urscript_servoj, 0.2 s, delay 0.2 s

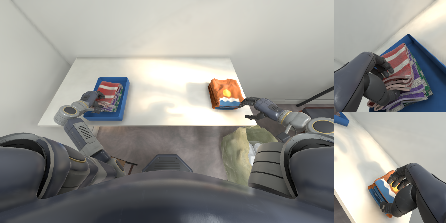R joints -56 -53 90 106 103 -64 -59, 358 -387 176, 32 19 -93, 81 46 38, 45, tips 15 17 124, 21 77 126, 4 76 125, -12 76 122, -28 79 109. L joints 60 8 -18 99 40 -64 -44, 473 401 91, 32 0 -95, -95 0 -32, 38, tips 15 -19 124, 21 -74 126, 4 -71 125, -13 -72 122, -29 -74 110. Torso joints 624. Base. Head 0 62. Camera 96 -1 666, 47 0 -88, 0 -100 0
servoj([-0.9695, -0.9229, 1.5789, 1.8430, 1.7931, -1.1234, -1.0336]) # right
rq_move(136) # right
set_thumb([0.015, 0.017, 0.124]) # right
set_index([0.021, 0.077, 0.126]) # right
set_middle([0.004, 0.076, 0.125]) # right
set_ring([-0.012, 0.076, 0.122]) # right
set_little([-0.028, 0.079, 0.109]) # right
servoj([1.0397, 0.1351, -0.3104, 1.7353, 0.6930, -1.1206, -0.7746]) # left
rq_move(153) # left
set_thumb([0.015, -0.019, 0.124]) # left
set_index([0.021, -0.074, 0.126]) # left
set_middle([0.004, -0.071, 0.125]) # left
set_ring([-0.013, -0.072, 0.122]) # left
set_little([-0.029, -0.074, 0.110]) # left
set_torso([0.624])
set_base([0.000, 0.000, 0.0000])
set_head([-0.0009, 1.0808])

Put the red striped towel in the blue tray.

set_thumb([0.015, 0.017, 0.125]) # right
set_ring([-0.012, 0.077, 0.122]) # right
set_little([-0.028, 0.078, 0.109]) # right
servoj([1.0358, 0.1560, -0.3135, 1.7622, 0.6250, -1.2093, -0.7143]) # left
rq_move(137) # left
set_thumb([0.015, -0.017, 0.124]) # left
set_index([0.021, -0.076, 0.126]) # left
set_middle([0.004, -0.077, 0.126]) # left
set_ring([-0.013, -0.077, 0.121]) # left
set_little([-0.027, -0.078, 0.110]) # left
set_base([0.000, 0.000, 0.0002])
